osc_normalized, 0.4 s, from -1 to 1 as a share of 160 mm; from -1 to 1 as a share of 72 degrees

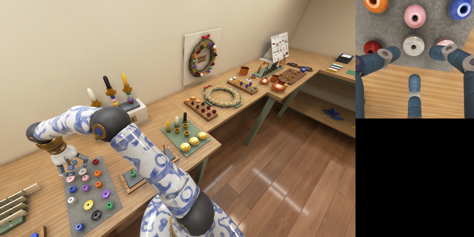R 547 294 63, 0 0 -100, 34 94 0, 44, tips 0 -29 146, 26 15 146, -26 15 147. Base. Camera 6 102 683, 58 -44 -69, -60 -80 0

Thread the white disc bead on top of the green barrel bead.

[-0.005, -0.002, -0.056, -0.001, -0.001, 0.001, 0.38, 0.000, 0.000, 0.000, 0.000, 0.000, 0.000, 0.000, 0.000, 0.000, 0.000, 0.000, 0.000]
